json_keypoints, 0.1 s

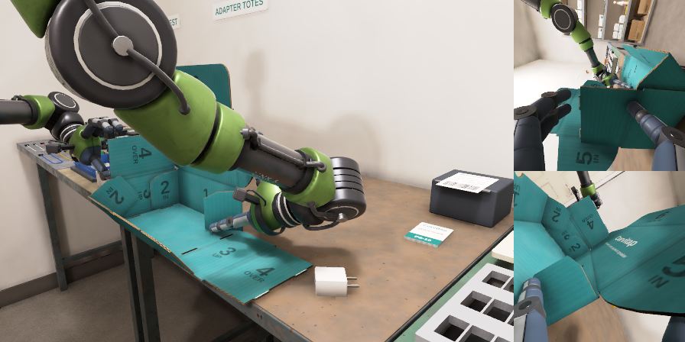R 504 -112 96, 16 98 12, 40 -18 90, 126, tips 0 -91 137, 12 104 127, -12 102 129. L 404 131 147, 9 -100 0, 0 0 -100, 80, tips 0 49 145, 12 -48 146, -12 -48 146. Base. Camera 49 -602 299, 71 66 -26, 67 -74 -3
{"right": {"points": [484.7, -229.6, 81.1, 475.0, -99.0, 30.2, 533.7, -125.2, 161.3], "thumb": [0.0, -90.9, 137.4], "index": [11.5, 103.6, 127.5], "middle": [-11.5, 101.9, 128.8]}, "left": {"points": [392.8, 250.3, 147.9, 404.0, 131.1, 97.5, 404.2, 130.7, 197.2], "thumb": [0.0, 49.1, 145.2], "index": [11.5, -47.7, 146.4], "middle": [-11.5, -47.7, 146.4]}, "base": [0.0, 0.0, 0.000]}

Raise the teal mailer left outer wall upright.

{"right": {"points": [482.2, -228.7, 75.1, 474.1, -98.9, 21.9, 529.4, -123.1, 154.9], "thumb": [0.0, -111.8, 115.5], "index": [11.5, 105.1, 126.0], "middle": [-11.5, 102.5, 128.3]}, "left": {"points": [390.4, 249.2, 120.7, 397.3, 130.0, 67.8, 408.9, 129.9, 170.6], "thumb": [0.0, 52.7, 145.3], "index": [11.5, -49.4, 146.4], "middle": [-11.5, -49.4, 146.4]}}
